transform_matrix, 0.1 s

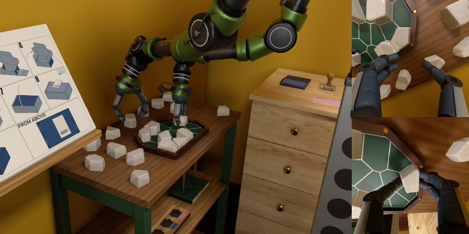R 493 -97 34, 4 -15 -99, 27 -95 15, 32, tips 0 -25 146, 12 25 147, -12 24 147. L 594 70 79, -13 0 -99, 61 79 -8, 49, tips 0 33 145, 12 -32 147, -12 -33 147. Base. Camera -119 1072 641, 43 -80 -42, -87 -49 4
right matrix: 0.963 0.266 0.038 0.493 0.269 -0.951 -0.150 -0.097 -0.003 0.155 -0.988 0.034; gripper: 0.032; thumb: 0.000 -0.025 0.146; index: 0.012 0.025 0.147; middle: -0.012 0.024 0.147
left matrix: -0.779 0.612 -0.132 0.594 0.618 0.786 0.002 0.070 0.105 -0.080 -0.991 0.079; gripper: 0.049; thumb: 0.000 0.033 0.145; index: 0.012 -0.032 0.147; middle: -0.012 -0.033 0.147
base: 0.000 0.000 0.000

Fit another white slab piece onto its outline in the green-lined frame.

right matrix: 0.963 0.266 0.038 0.494 0.269 -0.951 -0.150 -0.097 -0.003 0.155 -0.988 0.047; gripper: 0.037; thumb: 0.000 -0.028 0.146; index: 0.012 0.028 0.147; middle: -0.012 0.027 0.147
left thumb: 0.000 0.033 0.146; index: 0.012 -0.033 0.147
